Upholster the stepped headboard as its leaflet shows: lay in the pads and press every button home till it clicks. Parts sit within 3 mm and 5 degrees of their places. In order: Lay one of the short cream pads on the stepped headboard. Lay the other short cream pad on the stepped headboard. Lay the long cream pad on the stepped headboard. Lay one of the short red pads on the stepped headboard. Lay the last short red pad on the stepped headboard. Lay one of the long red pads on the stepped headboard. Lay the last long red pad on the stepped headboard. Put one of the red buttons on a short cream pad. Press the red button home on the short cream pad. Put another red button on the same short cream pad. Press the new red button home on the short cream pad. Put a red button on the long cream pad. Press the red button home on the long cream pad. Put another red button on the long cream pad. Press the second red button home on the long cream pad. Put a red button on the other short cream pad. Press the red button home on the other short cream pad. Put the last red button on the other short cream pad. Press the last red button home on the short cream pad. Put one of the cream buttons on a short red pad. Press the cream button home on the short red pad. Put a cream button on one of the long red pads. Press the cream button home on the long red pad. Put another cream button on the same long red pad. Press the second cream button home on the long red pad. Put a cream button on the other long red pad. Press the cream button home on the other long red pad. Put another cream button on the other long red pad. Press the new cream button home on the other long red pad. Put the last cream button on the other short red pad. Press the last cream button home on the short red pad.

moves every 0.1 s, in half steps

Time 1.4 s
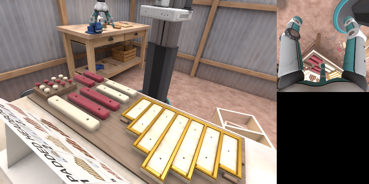C532 R431544557500600500574500433158t500410647i585472647m553573647r447573647l415472647e495404571

R503498501
B502501501
B508504503
B516509505
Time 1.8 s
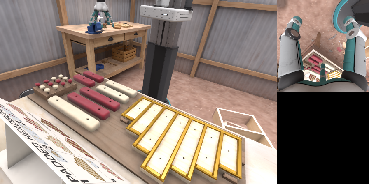C532 R431544555500600500575500434158t500410647i585472647m553573647r447573647l415472647e495404569

B523514507
B530518510
B536521512
R499500498 B541523513
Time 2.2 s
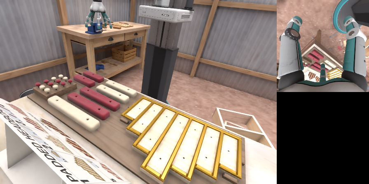C532 R429544537500600500577500436158t500410647i585472647m553573647r447573647l415472647e493404553

B545526515
B548528516
B550529516
B551529516
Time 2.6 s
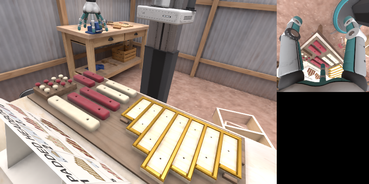C532 R427544503500600500580500440158t500410647i585472647m553573647r447573647l415472647e490404526

B550529517
B547527516
B544525515
B540523513
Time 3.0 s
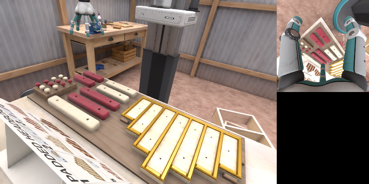C532 R426544477500600500583500444158t500410647i585472647m553573647r447573647l415472647e489404499

B535521511
B529517510
B522512508
B515508505
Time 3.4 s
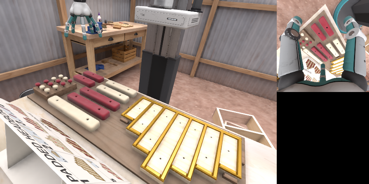C532 R427544457500600500584500446158t500410647i585472647m553573647r447573647l415472647e488404483

B507504502
hold
hold
hold
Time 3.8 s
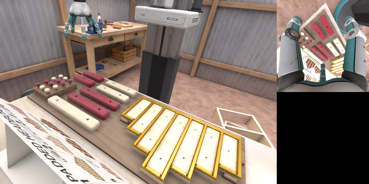C532 R427544456500600500584500446158t500410647i585472647m553573647r447573647l415472647e488404480

hold
hold
hold
hold
E496502
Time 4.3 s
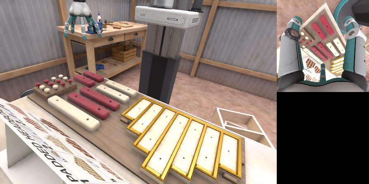C532 R427544456500600500584500446158t500410647i585472647m553573647r447573647l415472647e488404480

E476510
E448521
E424531
E419533
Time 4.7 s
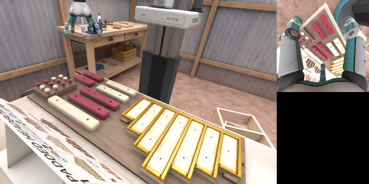C532 R427544456500600500584500446158t500410647i585472647m553573647r447573647l415472647e488404480

E436527
hold
hold
hold
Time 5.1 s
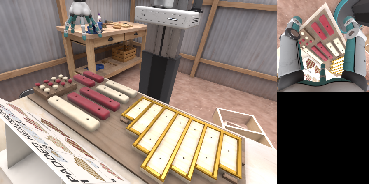C532 R427544456500600500584500446158t500410647i585472647m553573647r447573647l415472647e488404480

hold
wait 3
R498504501
R498512501e500512500
R498524501e503526501
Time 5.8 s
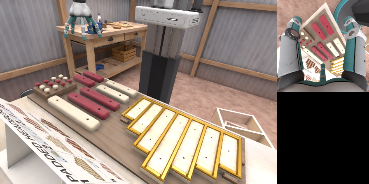C532 R427546456500600500584500446158t500410647i585472647m553573647r447573647l415472647e488405480

R498536501e500538500
R498546501e496542498
R498550501e493544497
R498544501e497542499
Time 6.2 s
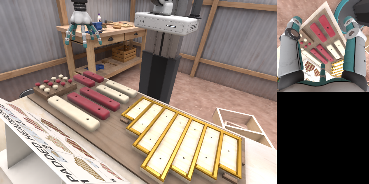C532 R427555456500600500584500446158t500410647i585472647m553573647r447573647l415472647e487414480

R498542501e499542498
R501542502e500540500
R501538502e503538501
R498536501e503538501
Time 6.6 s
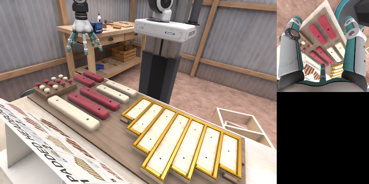C532 R427564456500600500584500446158t500410647i585472647m553573647r447573647l415472647e487423480

R498540501e499540498
R498542501e497540499
R498538501e500538500
R498536501e501538502
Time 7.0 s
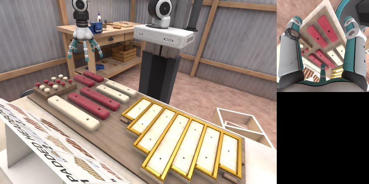C532 R427573456500600500584500446158t500410647i585472647m553573647r447573647l415472647e487432480

R498538501e501538502
R498536501e503538501
R498526501e509534504
R498514501e507520503
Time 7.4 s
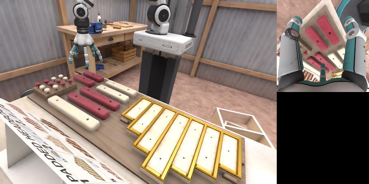C532 R427581456500600500584500446158t500410647i585472647m553573647r447573647l415472647e488440480

hold
R498500501
hold
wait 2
Ri505498498l495498498
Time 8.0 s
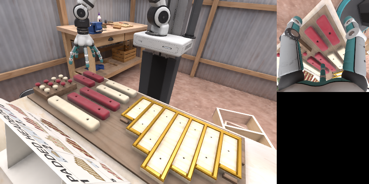C532 R427581456500600500584500446158t500410647i585472647m553573647r447573647l415472647e488441480

Ri514496493l486496493
Ri518494490l482494490
Ri520494486l480494486
Ri515495489l485495489
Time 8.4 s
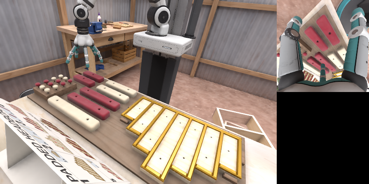C532 R427581456500600500584500446158t500410647i603466637m553573647r447573647l397467637e488441480

Ri510497492l490497492
hold
hold
R508502497500508500500t500502500m499498500r501498500
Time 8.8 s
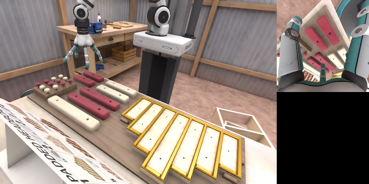C532 R427581456500600500584500446158t500410647i613463629m553573647r447573647l387463629e488441480

R516504492500516500500t500505500m497496500r503496500
R527506487500524500500t500508500m495493500r505493500
R537508484500530500500t500510500m494492500r506492500
R540510481500534500500t500510500m494492500r506492500
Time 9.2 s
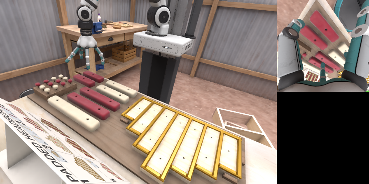C532 R433582453500600500574500432145t500419647i613463629m547565647r453565647l387463629e491440479

R540510481499534498500t500508500m494492500r506492500
R542510480499534498500t500506500m494492500r506492500
R540508481500536500500t500505500m494491500r506491500
R540510481500536500500t500506500m494491500r506491500
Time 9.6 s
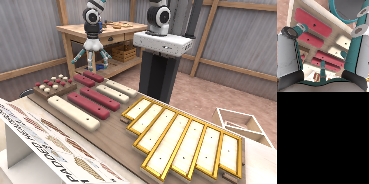C532 R442584449500600500555500417125t500428647i613463629m541556647r459556647l387463629e494439477

R542510480499534498500t500507500m494491500r506491500
R542510480499534498500t500508500m493491500r507491500
R540508481500536500500t500508500m493491500r507491500
R540508481500536500500t500508500m493491500r507491500
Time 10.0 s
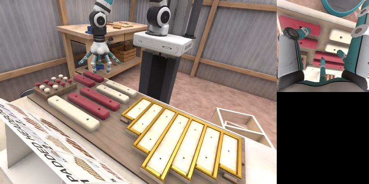C532 R452587444500600500527500404099t500438647i613463629m532544647r468544647l387463629e497438474

R540508481499534498500t500508500m493491500r507491500
R540510481499534498500t500508500m494491500r506491500
R540510481500536500500t500509500m497495500r503495500
R542508480500536500500t500510500m498497500r502497500
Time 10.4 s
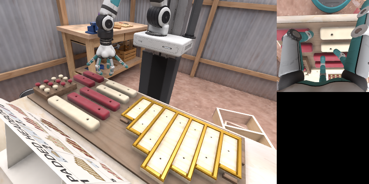C532 R462589439500600501500501400076t500448647i613463629m525534647r475534647l387463629e500438471

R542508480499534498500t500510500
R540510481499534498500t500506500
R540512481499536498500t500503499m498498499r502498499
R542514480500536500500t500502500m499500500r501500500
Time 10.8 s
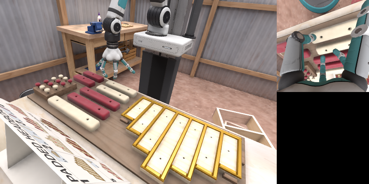C532 R472591435500600500473500404067t500457647i613463629m524533647r476533647l387463629e503438468

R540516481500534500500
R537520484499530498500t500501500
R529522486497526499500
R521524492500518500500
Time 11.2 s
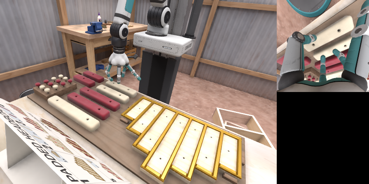C532 R480595431500600500451500413066t500459647i613463629m524534647r476533647l387463629e505439463

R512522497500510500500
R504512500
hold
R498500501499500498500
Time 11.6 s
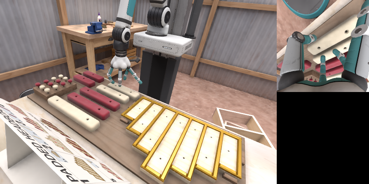C532 R482598430500600500447500415066t500459647i613463629m524534647r476534647l387463629e504441460

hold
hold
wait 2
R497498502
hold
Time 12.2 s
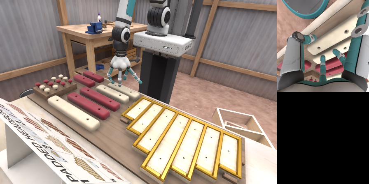C532 R482598430500600500447500415066t500459647i613463629m524534647r476534647l387463629e503441460

hold
hold
R508500490t500501500m500499500r500499500
R518500479
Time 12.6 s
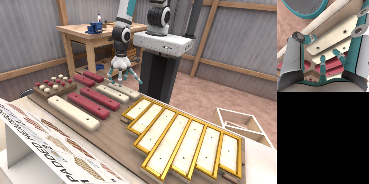C532 R482598429500600500446500416066t500459647i613463629m524533647r476533647l387463629e504441460

R522500474
R520502475500502500500
R512516485
R503530498
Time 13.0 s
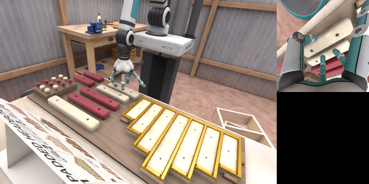C532 R487601424500600500446500416065t500460647i613463629m524533647r476533647l387463629e506443456

R499530503
R497524502
R498516501
R498508501
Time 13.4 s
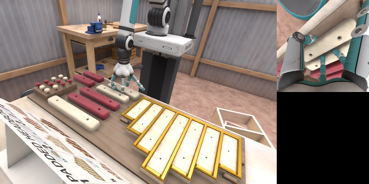C532 R486606424500600500446501416065t500460647i613463629m524533647r476533647l387463629e503446451

R500502504
R504500510
R505500511
R504500510
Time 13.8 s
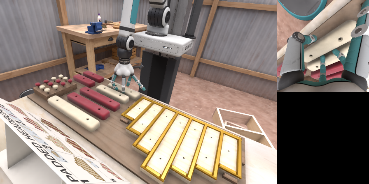C532 R487606426500600500446500416065t500460647i613463629m524533647r476533647l387463629e503446451

R500504504
R496508498
R495510496
R496512498r501499500
